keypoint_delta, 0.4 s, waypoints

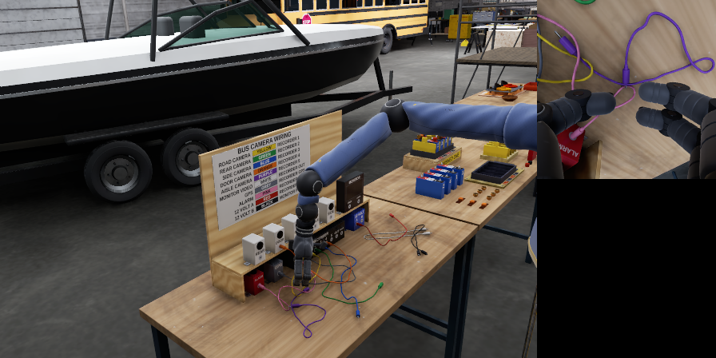R 63 909 1389, -13 99 -10, 5 -10 -99, 22, tips 0 -23 159, 15 21 160, -15 22 160. Base. Camera 1012, -2 35 94, 100 5 0

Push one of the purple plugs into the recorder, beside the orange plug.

R473538488496500507503501499t500499500i500500500m500500500 B500500500
